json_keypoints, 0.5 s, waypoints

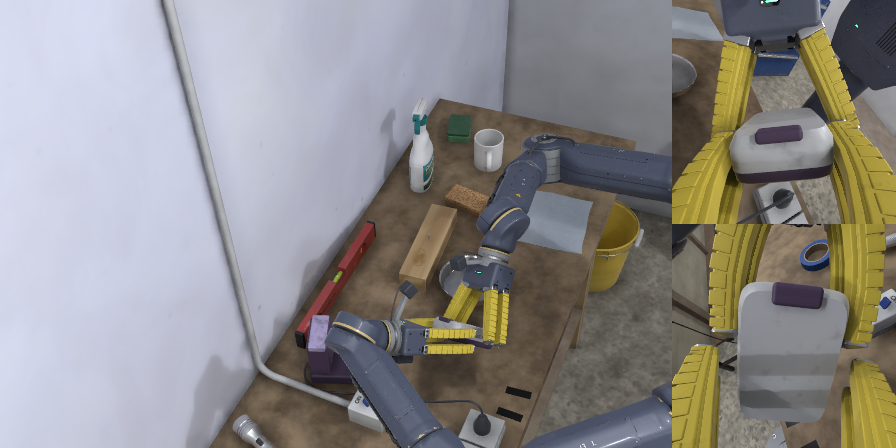R 500 131 1119, 9 79 -61, 74 -46 -49, 104. L 526 149 1140, -66 -59 -47, -75 46 48, 74. Camera 299 1167 2478, 29 -65 -70, -94 -33 -9
{"right": {"points": [489.8, 36.6, 1191.9, 454.0, 159.4, 1148.7, 546.3, 102.6, 1088.5]}, "left": {"points": [605.7, 219.0, 1196.0, 491.2, 170.2, 1162.9, 561.1, 127.2, 1117.4]}}

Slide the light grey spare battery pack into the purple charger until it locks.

{"right": {"points": [487.4, 22.7, 1202.7, 449.6, 147.0, 1160.9, 546.3, 87.4, 1098.0]}, "left": {"points": [605.7, 219.6, 1198.1, 497.2, 166.9, 1160.4, 556.6, 132.9, 1120.4]}}
